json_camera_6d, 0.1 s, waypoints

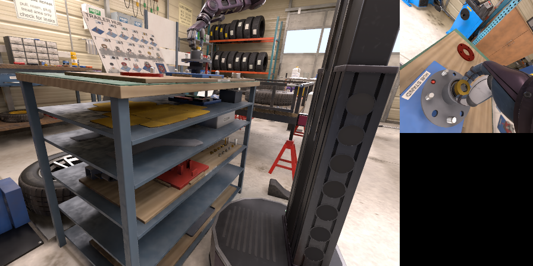R -14 -389 850, -6 95 30, -62 20 -75, 32, tips 13 16 104, 20 61 105, 5 61 105, -8 34 53, -18 33 48. Base. Camera 891, 5 -95 -30
{"arm": {"position": [-0.014, -0.389, 0.850], "rotation": [0.779, 0.230, -0.583, -0.624, 0.202, -0.755], "gripper": 0.032, "thumb": [0.013, 0.016, 0.104], "index": [0.020, 0.061, 0.105], "middle": [0.005, 0.061, 0.105], "ring": [-0.008, 0.034, 0.053], "little": [-0.018, 0.033, 0.048]}, "base": [0.000, 0.000, 0.000]}

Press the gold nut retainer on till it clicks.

{"arm": {"position": [-0.014, -0.395, 0.848], "rotation": [0.781, 0.214, -0.586, -0.623, 0.201, -0.756], "gripper": 0.018, "thumb": [0.013, 0.024, 0.104], "index": [0.020, 0.058, 0.104], "middle": [0.005, 0.058, 0.104], "ring": [-0.008, 0.034, 0.050], "little": [-0.018, 0.033, 0.045]}, "base": [0.000, -0.001, 0.000]}
